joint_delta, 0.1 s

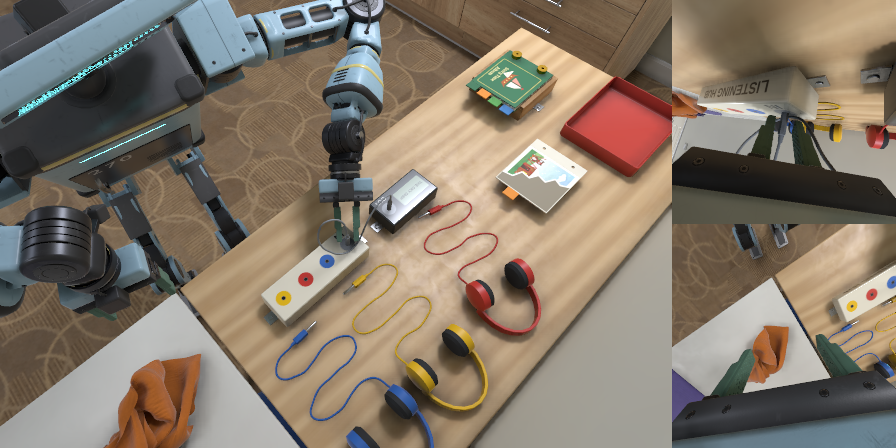R joints 149 27 -94 97 -64 92 -102, 487 -89 243, -2 6 -100, 15 99 6, 86. L joints 85 88 -71 133 43 -25 38, 492 300 64, 71 -43 -56, 52 85 1, 24. Torso joints 304. Base. Camera 874 49 902, -43 25 -86, 54 84 -3

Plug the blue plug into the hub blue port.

R457462485447497420620467 L499500500500497501502500
